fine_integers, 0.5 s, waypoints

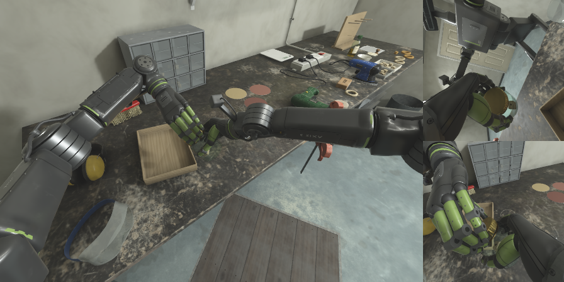R 498 108 148, -24 60 -77, 97 22 -13, 67, tips 15 5 124, 21 87 126, 4 87 125, -12 90 121, -28 88 109. L 498 138 191, 3 -58 -81, 89 39 -25, 73, tips 16 -4 125, 21 -91 125, 4 -93 125, -13 -89 122, -28 -95 107. Camera 105 13 560, 70 11 -70, 15 -99 0
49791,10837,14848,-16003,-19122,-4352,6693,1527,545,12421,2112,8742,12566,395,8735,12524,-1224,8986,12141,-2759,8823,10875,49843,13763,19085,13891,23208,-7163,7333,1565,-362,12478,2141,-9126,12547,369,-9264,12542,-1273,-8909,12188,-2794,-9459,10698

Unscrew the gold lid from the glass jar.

49802,10807,14894,-16017,-19124,-4349,5213,1346,3771,12020,2115,7575,12567,381,7573,12383,-1243,8553,12146,-2643,8494,10943,49917,13341,19380,13892,23205,-7162,7118,1464,-373,12476,2139,-8957,12549,369,-8914,12545,-1269,-9006,12183,-2795,-9201,10860
